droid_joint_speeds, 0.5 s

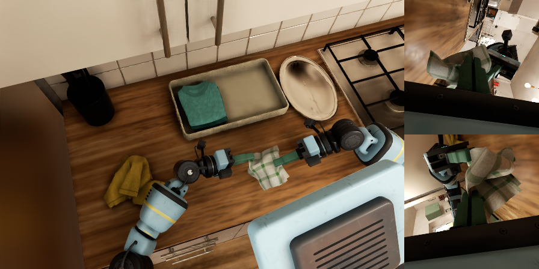R joints 106 45 -63 109 120 -52 55, 491 -37 1056, 0 91 -41, -1 -41 -91, 3. L joints 101 41 -68 96 -40 44 -154, 544 29 1020, 0 -98 -18, 1 -18 98, 2. Torso joints 362. Base. Camera 253 279 1944, 40 -13 -91, -29 -96 1

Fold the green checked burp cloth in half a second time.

[0.19, -0.01, -0.08, -0.03, -0.08, -0.22, 0.16, 0.96, 0.03, -0.02, -0.01, 0.00, -0.01, -0.01, 0.03, 0.95, 0.000, 0.000, 0.000, 0.000]
